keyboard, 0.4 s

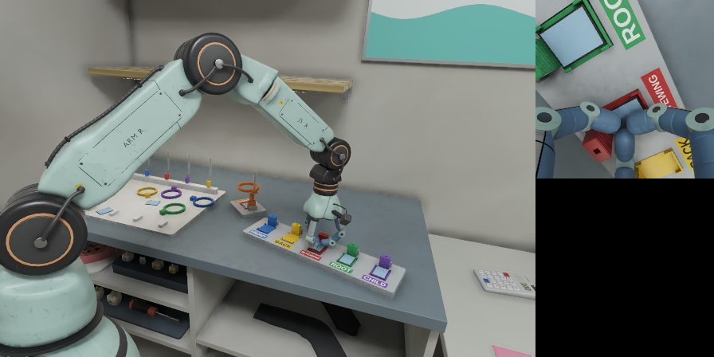R 150 462 748, -2 100 -4, -100 -2 8, 7, tips 0 -13 131, 9 5 131, -9 5 131. Base. Camera 487, 1 35 94, 100 -4 0

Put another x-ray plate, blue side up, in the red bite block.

> f8 thumb 0 -3 4 index 7 4 6 middle -8 4 6
